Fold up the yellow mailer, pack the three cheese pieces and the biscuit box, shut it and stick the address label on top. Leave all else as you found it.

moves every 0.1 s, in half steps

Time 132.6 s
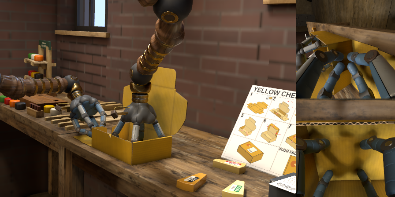C509 R493611622499600500513500599101t500438678i558500678m500558678r440499677e513483536 L450603655549556433420559490018t500519679i520500679m499482678r480500679e357549621

L553498472504534502500m499494502
L545496464506534502500m501497501
L533496459506536502500i502499500m502500500
L524496457504536502500i503498500m502502500
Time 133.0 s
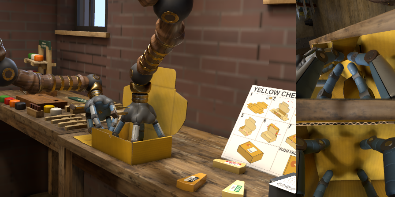C509 R493611622499600500513500599101t500438678i558500678m500558678r440499677e514483536 L461602647526559423420557517022t500519679i518501679m498478679r480500679e368544631

L515496459504534502500i505498500
L509496462504530502500i506497501m501502500
L505498470504524500500i506498502
L503496480504516500500i504500503
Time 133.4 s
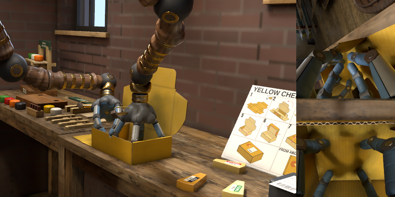C509 R493611622499600500513500599101t500438678i558500678m500558678r440499677e514483536 L463602640508561421426556536020t500519679i522498678m500480679r480500679e375540634

L504484494504506498500i498502501
L504466506504498494500i494505500
L505440518508490490500i494506500
L501424532511486486500i494505499
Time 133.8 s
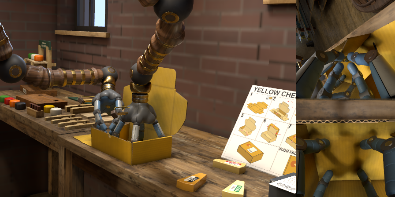C509 R493611622499600500513500599101t500438678i558500678m500558678r440499677e514483536 L464594641510564424428557539020t500519679i518502679m500480679r480500679e372542632

L482438555513490478500i498501499
L459462576513496470500i501497500
L449480584511500468500i504496500
L451488578511502472500
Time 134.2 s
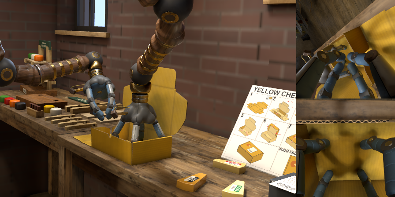C509 R493611621499600500513500599101t500438678i558500678m500558678r440499677e513483536 L457584655528568432439567542020t500519679i517501679m500480679r480500679e364545630

L462494559509502478500
L475496539505502486500
L489498518502502494500
L498500504500500498500
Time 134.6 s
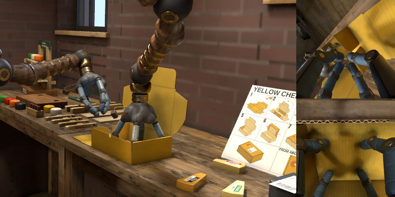C509 R493611622499600500513500599101t500438678i558500678m500558678r440499677e514483536 L451583665535567434448572546020t500519679i519500679m500480679r480500679e361545631

hold
hold
L492502508504500496500t500503500i503500500m500498500r498500500
L483506521508500492500t500508500i508500500m500492500r492500500
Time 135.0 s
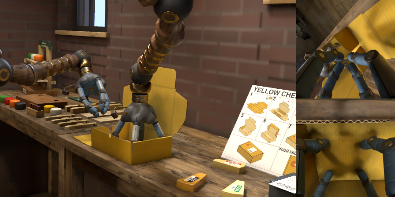C509 R493611622499600500513500599101t500438678i558500678m500558678r440499677e514483536 L451583666536567435449573546020t500520679i520500679m500480679r480500679e360545631

L469512537509498486500t500513500i513500500m500487500r487500500
L460520548511498482500t500517500i517500500m500483500r483500500
L456536550511500484500t500518500i519500500m500481500r481500500
L462546545508500490500t500518500i520500500m500481500r480500500
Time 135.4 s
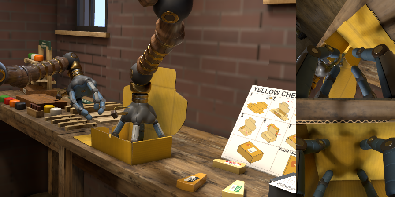C509 R493611622499600501512500599101t500438678i558500678m500558678r440499677e514483536 L443588676545567440458574552054t500538679i536500678m500464679r464500679e356546629

L473542533t500518500i520500500m500480500r480500500
L485530521t500517500i518500500m500482500r482500500
Rm500502501 L494516508
L498504502
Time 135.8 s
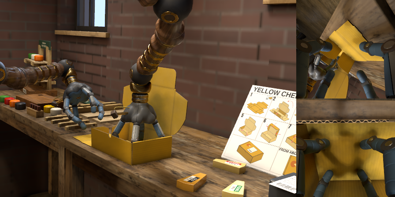C509 R493611622499600500513500599101t500438678i558500678m500558678r440499677e514483536 L438595681546566441459575552096t500558679i557500679m500443679r443500679e355546632

hold
hold
L502516498
L502530496
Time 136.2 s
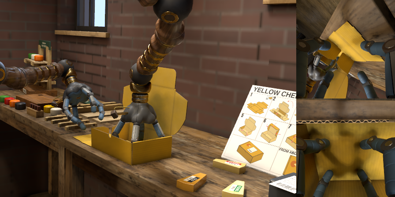C509 R493611622499600501512500599101t500438678i558500678m500558678r440499677e514483536 L438596681546567442459574553100t500560679i559500679m500440679r440500679e355546631

L506530492
L510520488
Rm500503501 L513510483
L513502482
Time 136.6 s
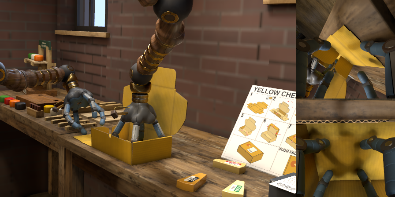C509 R493611622499600501512500599101t500438678i558500678m500558678r440499677e514483536 L440601679546567441459574553099t500559679i560500679m500440679r440500679e356546630

L509496486
L506492490
L506486492t500498500
L506482492
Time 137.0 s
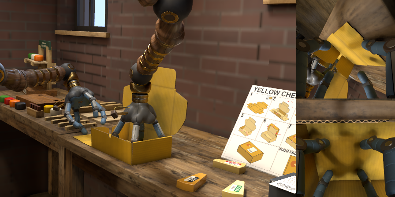C509 R493611622499600501512500599101t500437678i558500678m500558678r440499677e514483536 L441599678546568442458574553104t500564679i560500679m500440679r440500679e356547629

L506476492t500495499
L508474490t500493499
L511472486
L513470482t500492499
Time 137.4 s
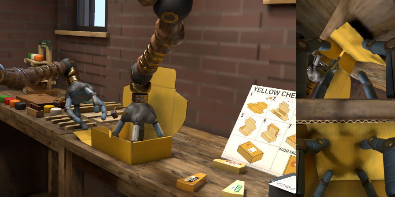C509 R493611622499600501512500599101t500437678i558500678m500558678r440499677e514483536 L441594677545568443458573553104t500564679i560500679m500440679r440500679e356547628

L517470475t500491499
L521472471t500491499
L525476467t500491499
L529480463t500492499
